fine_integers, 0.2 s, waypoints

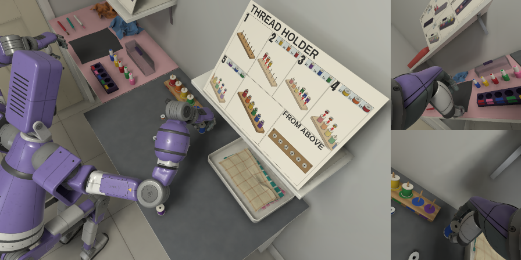R 584 -461 98, 3 -1 -100, 91 -42 3, 22, tips 15 27 124, 21 65 125, 4 63 125, -13 58 122. L 519 245 202, 34 3 -94, -94 -8 -34, 40, tips 15 -19 124, 21 -74 126, 4 -74 125, -13 -74 122. Base. Camera -9 -814 1081, 47 31 -83, 55 -84 0
58441,-46066,9783,26192,16823,265,2210,1452,2654,12398,2149,6455,12549,427,6273,12482,-1280,5765,12180,51916,24487,20179,-21137,19301,-3412,3999,1470,-1915,12420,2116,-7407,12552,419,-7421,12509,-1260,-7445,12204,0,0,0

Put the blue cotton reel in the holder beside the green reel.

59857,-42751,11783,26113,16943,359,728,1527,3364,12226,2104,5875,12388,439,6146,12434,-1280,5783,12187,51933,24593,20237,-21138,19305,-3419,3978,1482,-1961,12421,2111,-7339,12548,424,-7354,12503,-1257,-7411,12200,6,49,3
